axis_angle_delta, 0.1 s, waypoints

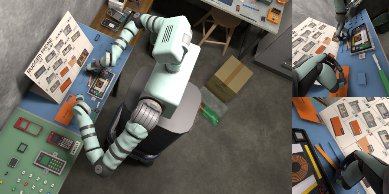R 426 -22 806, 3 -2 -100, 94 33 2, 0, tips 15 30 91, 15 47 92, 5 37 58. L 374 198 862, 0 0 -100, -64 77 0, 0, tips 15 -32 89, 16 -46 91, 6 -38 52. Base. Camera 80 625 2297, -1 -40 -92, -91 -38 17

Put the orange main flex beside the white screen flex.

right position: 0.0 0.0 0.7; thumb: 0.0 0.2 -0.1; index: 0.0 -0.2 -0.1; middle: 0.0 0.0 0.0
left position: 0.0 0.0 0.0; rotation: 0.14 -0.05 -0.99 0.7; thumb: 0.5 -2.5 -2.0; index: 0.5 2.3 -2.1; middle: 0.0 0.1 0.3
base: 0.0 0.0 0.0
